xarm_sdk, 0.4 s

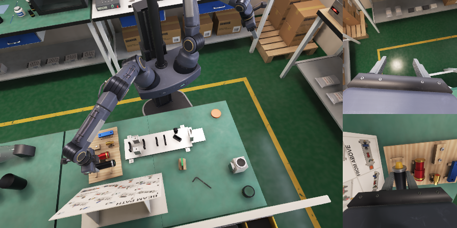R 491 -594 93, 1 0 -100, -98 22 -1, 33. L 204 538 255, 21 50 -84, 87 -50 -8, 74. Base. Camera 909 -311 1049, -47 17 -87, 44 90 -6
right.set_servo_cartesian([490.8, -593.9, 93.1, -179.6, 0.0, -102.4])
right.set_gripper_position(256)
left.set_servo_cartesian([204.3, 538.2, 255.0, -174.5, -32.6, 57.3])
left.set_gripper_position(572)
base.move(0.0, 0.0, 0.0)

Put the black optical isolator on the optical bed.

right.set_servo_cartesian([472.0, -514.1, 121.3, -180.0, -0.1, -103.7])
right.set_gripper_position(3)
left.set_servo_cartesian([203.8, 538.9, 255.0, -174.6, -32.5, 57.3])
